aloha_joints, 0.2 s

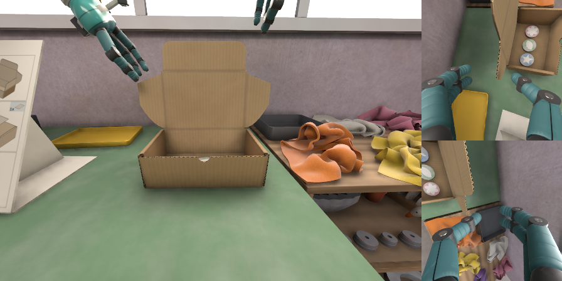R joints 114 54 -70 78 -94 80 -127, 639 -124 1173, 51 12 -85, 86 -5 50, 31, tips 0 -27 146, 12 22 146, -12 21 147. L joints 107 66 -87 77 -58 60 -144, 619 181 1067, 27 -47 -84, -96 -18 -20, 68, tips 0 43 146, 12 -43 146, -12 -43 147. Torso joints 465. Base. Head 0 22. Camera 199 0 1051, 93 0 -37, 0 -100 0
[1.875, 1.159, -1.512, 1.352, -1.005, 1.049, -2.513, 0.54, 0.000, 0.043, 0.146, 0.012, -0.043, 0.146, -0.012, -0.043, 0.147, 1.987, 0.934, -1.223, 1.363, -1.637, 1.404, -2.223, 0.25, 0.000, -0.027, 0.146, 0.012, 0.022, 0.146, -0.012, 0.021, 0.147, 0.465, 0.000, 0.000, 0.000, -0.001, 0.380]

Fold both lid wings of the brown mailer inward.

[1.877, 1.162, -1.512, 1.355, -1.006, 1.048, -2.512, 0.54, 0.000, 0.043, 0.146, 0.012, -0.043, 0.146, -0.012, -0.043, 0.147, 2.048, 0.732, -1.285, 1.200, -1.757, 1.387, -2.209, 0.21, 0.000, -0.023, 0.145, 0.012, 0.020, 0.145, -0.012, 0.019, 0.146, 0.464, 0.000, 0.000, 0.000, 0.002, 0.381]
